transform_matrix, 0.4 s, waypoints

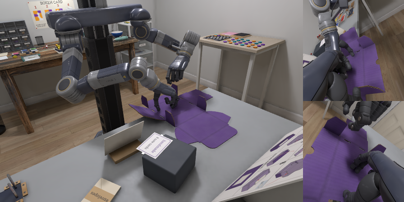R 536 7 17, 1 1 -100, 25 97 1, 51, tips 15 14 123, 24 81 125, 6 79 125, -9 41 64, -21 40 58. L 469 117 72, 5 -15 -99, -29 94 -16, 29, tips 16 -16 107, 16 -77 108, 6 -44 74, -10 -40 66, -21 -39 60. Base. Camera 1104 -466 473, -71 50 -50, 60 80 -5
right matrix: -0.967 0.254 0.011 0.536 0.254 0.967 0.005 0.007 -0.009 0.008 -1.000 0.017; gripper: 0.051; thumb: 0.015 0.014 0.123; index: 0.024 0.081 0.125; middle: 0.006 0.079 0.125; ring: -0.009 0.041 0.064; little: -0.021 0.040 0.058
left matrix: -0.955 -0.290 0.053 0.469 -0.295 0.944 -0.149 0.117 -0.007 -0.158 -0.987 0.072; gripper: 0.029; thumb: 0.016 -0.016 0.107; index: 0.016 -0.077 0.108; middle: 0.006 -0.044 0.074; ring: -0.010 -0.040 0.066; little: -0.021 -0.039 0.060
base: 0.000 0.000 0.000

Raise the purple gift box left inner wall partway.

right matrix: -0.968 0.250 0.003 0.535 0.250 0.968 0.010 0.005 -0.001 0.010 -1.000 -0.005; gripper: 0.050; thumb: 0.015 0.015 0.124; index: 0.024 0.079 0.125; middle: 0.006 0.080 0.126
left matrix: -0.956 -0.290 0.051 0.471 -0.295 0.940 -0.173 0.122 0.002 -0.181 -0.984 0.076; index: 0.015 -0.077 0.107; ring: -0.010 -0.041 0.066
